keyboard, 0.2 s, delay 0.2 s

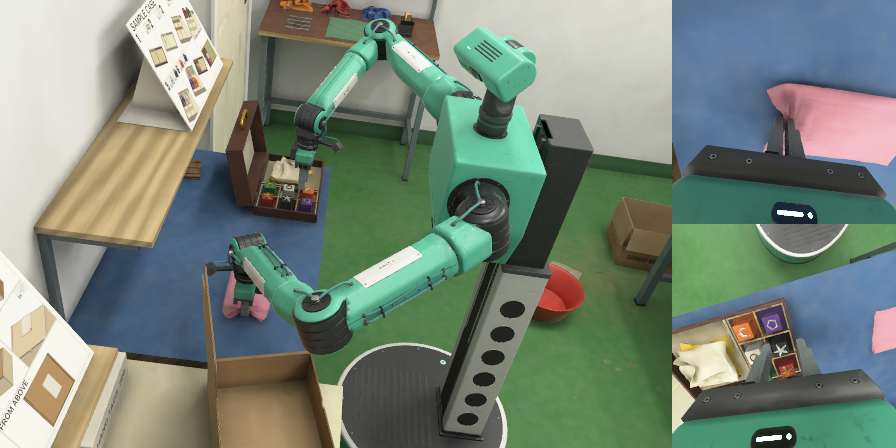R 39 1092 1615, -1 100 -5, -14 -5 -99, 37. L -80 1209 1180, 0 100 2, 5 -2 100, 4. Base. Camera 2007, 8 61 79, 99 -13 0

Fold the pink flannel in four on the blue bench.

L> d1 r13 w11 k2
